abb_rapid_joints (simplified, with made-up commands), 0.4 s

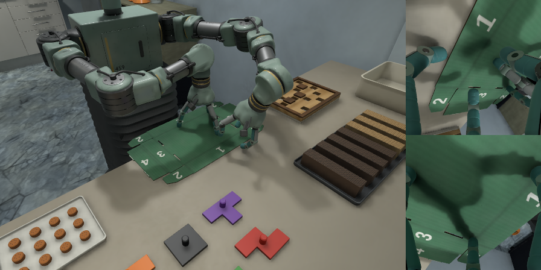R joints 85 -5 -86 96 -134 117 57, 384 127 834, 1 0 -100, -100 -8 -1, 142, tips 0 -83 146, 72 41 146, -71 41 147. L joints 98 20 -109 58 -96 120 -120, 537 149 862, -42 -10 -90, -36 -89 27, 76, tips 0 46 147, 40 -23 147, -40 -23 147. Torso joints 250. Base. Camera 1007 -313 1364, -64 46 -61, 59 81 -1
T_ROB_R: MoveAbsJ [85.5,-5.5,-85.6,95.6,-133.8,116.9,56.8], v10, fine, tool0;
T_ROB_R: g_MoveTo 142.1;
T_ROB_R: Set_thumb [0.0,-83.0,146.0];
T_ROB_R: Set_index [71.8,41.0,146.0];
T_ROB_R: Set_middle [-71.2,40.6,146.8];
T_ROB_L: MoveAbsJ [98.2,19.7,-108.8,58.4,-96.2,119.5,-119.7], v10, fine, tool0;
T_ROB_L: g_MoveTo 76.0;
T_ROB_L: Set_thumb [0.0,46.0,146.8];
T_ROB_L: Set_index [39.9,-22.9,146.6];
T_ROB_L: Set_middle [-39.9,-22.9,146.6];
Set_torso [250.0];
Set_base [0.0,0.0,0.0];

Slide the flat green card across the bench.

T_ROB_R: MoveAbsJ [86.2,-6.0,-88.6,102.6,-140.8,116.2,64.4], v80, fine, tool0;
T_ROB_R: g_MoveTo 134.1;
T_ROB_R: Set_thumb [0.0,-78.6,147.8];
T_ROB_R: Set_index [66.8,43.3,147.1];
T_ROB_R: Set_middle [-71.0,42.2,146.7];
T_ROB_L: MoveAbsJ [97.9,19.8,-108.4,59.3,-96.2,118.9,-118.5], v20, fine, tool0;
T_ROB_L: g_MoveTo 75.9;
T_ROB_L: Set_thumb [0.0,45.9,146.8];
T_ROB_L: Set_index [40.3,-23.0,146.6];
T_ROB_L: Set_middle [-40.3,-23.0,146.6];
